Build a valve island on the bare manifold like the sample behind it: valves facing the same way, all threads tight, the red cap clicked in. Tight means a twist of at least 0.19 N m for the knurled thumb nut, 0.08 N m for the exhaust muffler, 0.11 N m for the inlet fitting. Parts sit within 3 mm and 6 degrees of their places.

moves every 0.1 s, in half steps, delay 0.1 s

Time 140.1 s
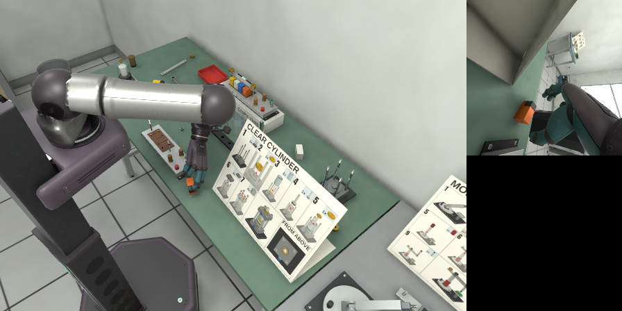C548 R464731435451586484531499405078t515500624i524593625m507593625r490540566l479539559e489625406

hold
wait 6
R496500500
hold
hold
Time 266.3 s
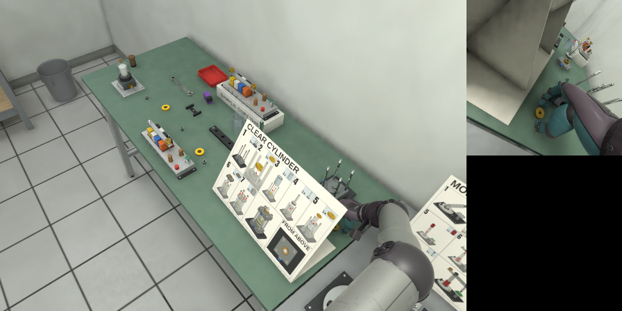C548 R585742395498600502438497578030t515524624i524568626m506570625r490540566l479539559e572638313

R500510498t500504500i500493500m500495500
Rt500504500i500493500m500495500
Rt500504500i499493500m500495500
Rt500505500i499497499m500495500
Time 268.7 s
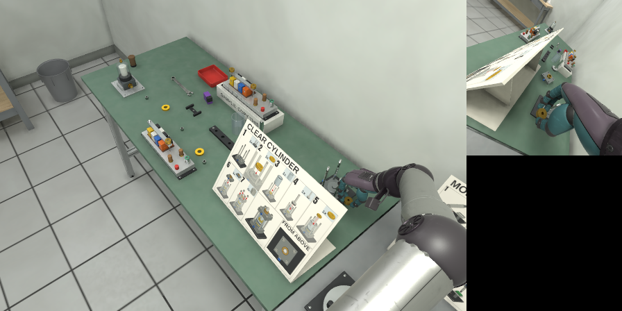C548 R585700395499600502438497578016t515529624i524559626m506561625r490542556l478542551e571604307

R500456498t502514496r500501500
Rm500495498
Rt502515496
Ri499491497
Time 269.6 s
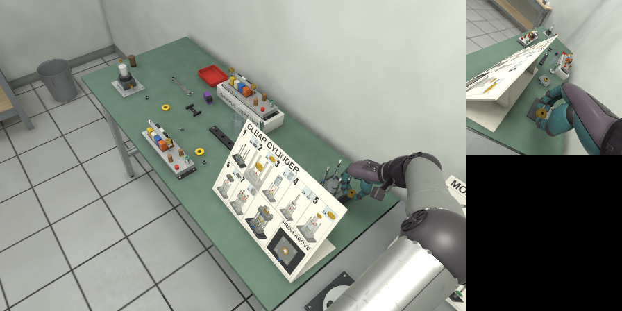C548 R585694395498600502438497578016t515529624i525559626m506562625r490543556l478542551e570601306

Rt501512497i498492498m500496498 B504515500
B507527500
R494500503 B510538500
B511548500
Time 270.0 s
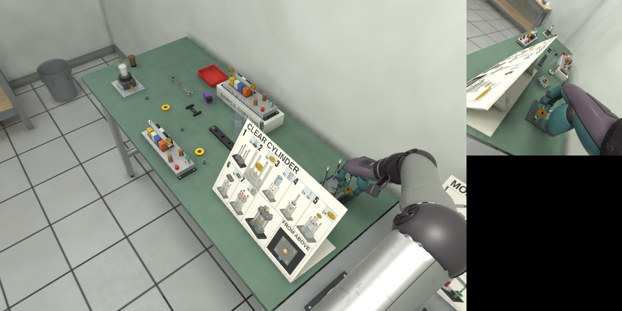C548 R580694401498600502438497578016t515529624i525559626m506562625r490543556l478542551e564601315

B513555500
B515560500
B516564500
B516566500
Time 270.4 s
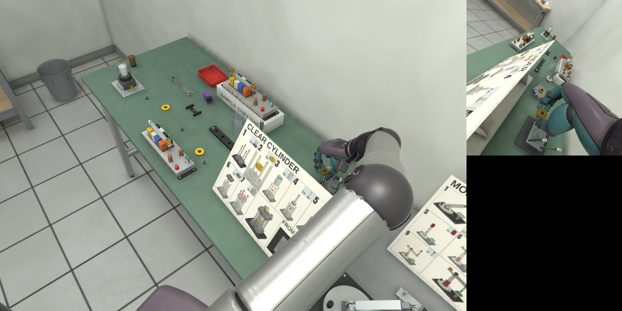C548 R565694421498600502438497578016t514529624i525559626m506562625r490543556l478542551e548601334

B516566500
B515563500
B514559500
B513553500
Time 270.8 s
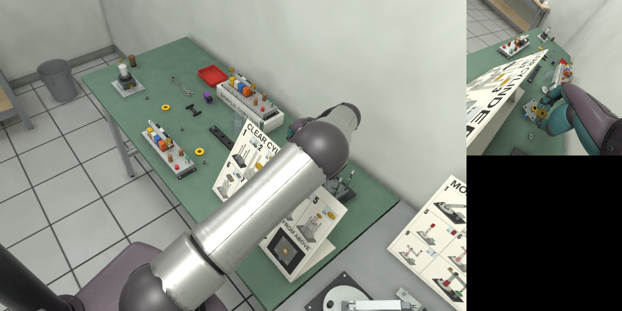C548 R547695443499600502438498578016t514529624i525559626m506562625r490543556l478542551e530600356

B511545500
B508535500
B506524500
Rt503513497i498492497 B503513500
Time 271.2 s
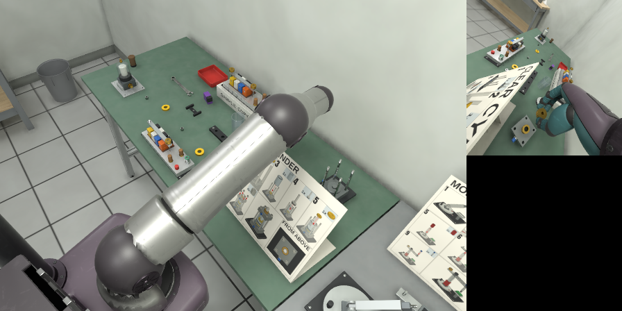C548 R536695456499600502438498578016t514529624i525559626m506562625r490543556l478542551e522600367

B502506500
B503508500
B506516500
B510527500
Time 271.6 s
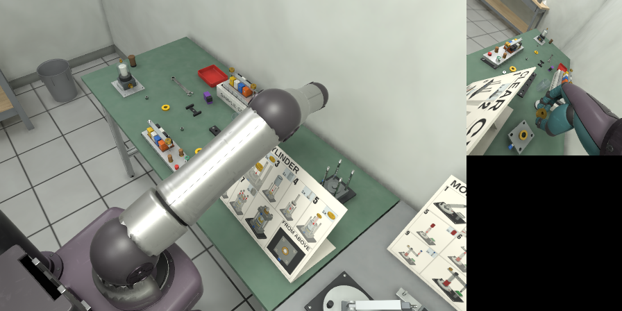C548 R534694459498600502438497578016t515529625i525559626m506562625r490543556l478542551e519600370

B514536500
B517544500
B519551499
Rt502514496i498491497m500495498 B521556499
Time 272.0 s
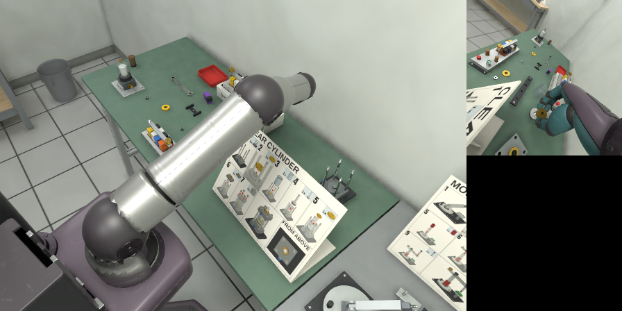C548 R524695475498600502438497578016t515529625i525559626m506562625r490543556l478542551e508601388

B523560499
B524564499
B525566499
B526566500
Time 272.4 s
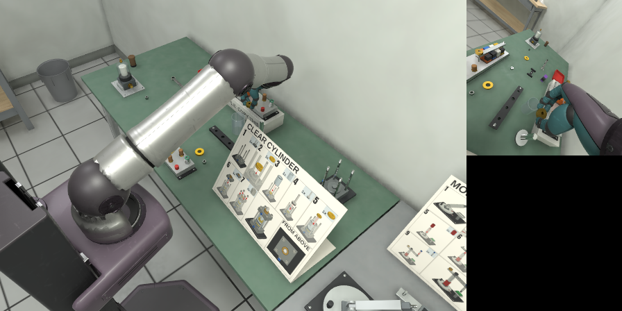C548 R512694495498600502438497579016t515529624i525559626m506562625r490543556l478542551e497601406

B525565500
B524563499
B523560499
B521555499
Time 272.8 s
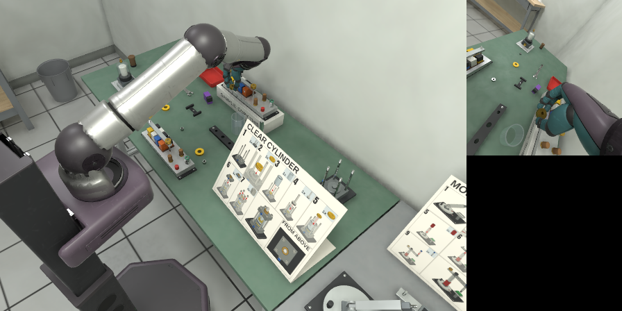C548 R497695520498600502438498579016t515529624i525559626m506562625r490543556l478542551e482600431

B518549500
B516542500
B513534500
B510526499
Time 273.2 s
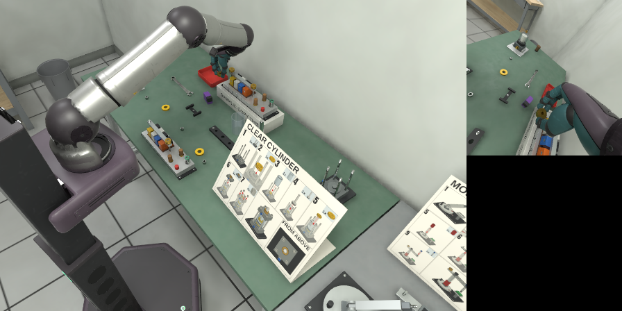C548 R484694541499600502438498579016t515529624i525559626m506562625r490543556l478542551e468600454

B506517499
hold
hold
hold
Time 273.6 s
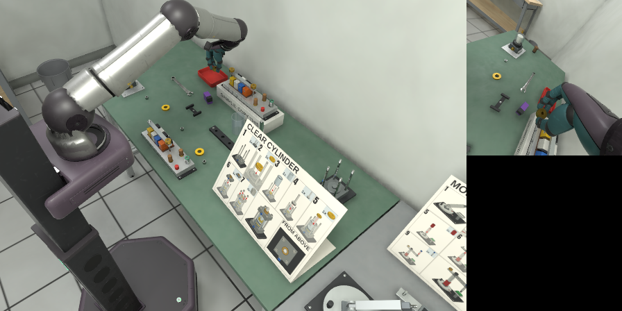C548 R481695547499600502439498579016t515529624i525559626m506562625r490543556l478542551e466600457

hold
hold
hold
hold
